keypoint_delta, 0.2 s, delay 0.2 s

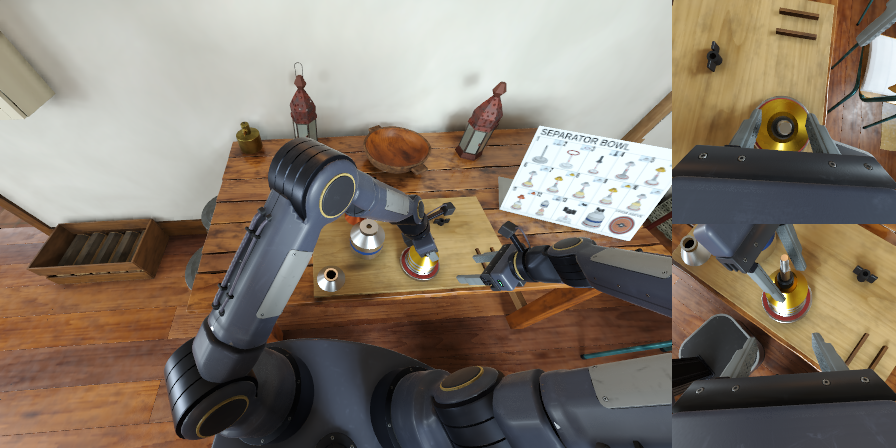R 342 592 295, -36 86 37, 72 0 70, 72. L 272 641 387, 52 85 7, 13 0 -99, 58. Base. Camera 754, 0 81 59, 100 0 0

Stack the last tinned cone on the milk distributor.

R500500500500500500500500500 L437493487503502506489502512 B500500500
